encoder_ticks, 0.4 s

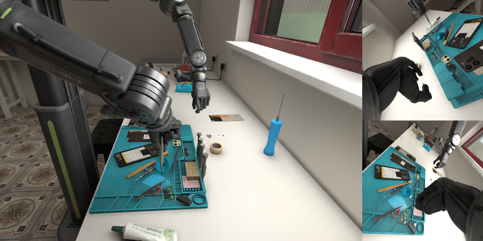R joints -22 58 -6 86 103 -57 -94, 304 -394 895, -1 3 -100, 33 94 3, 1, tips 13 30 104, 20 40 105, 6 47 106, -8 35 52, -18 33 47. L joints 66 0 -135 58 156 -13 -77, 434 -70 846, -6 0 -100, -13 99 1, 14, tips 14 -21 91, 14 -59 92, 5 -37 63, -8 -33 55, -18 -33 50. Torso joints 928. Base. Camera 324 -808 1180, 6 89 -45, 100 -6 2
1799,2709,1981,3031,3222,1401,976,1,13,30,104,20,40,105,6,47,106,-8,35,52,-18,33,47,2800,2053,516,2705,3828,1903,1177,14,14,-21,91,14,-59,92,5,-37,63,-8,-33,55,-18,-33,50,928,0,0,2048

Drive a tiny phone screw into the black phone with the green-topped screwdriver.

1864,2763,1832,3089,3166,1241,734,0,13,33,104,20,41,105,5,43,104,-8,35,52,-18,33,47,2797,2053,518,2701,3828,1901,1175,14,14,-20,91,14,-58,92,5,-37,63,-8,-33,55,-18,-32,50,928,0,0,2048
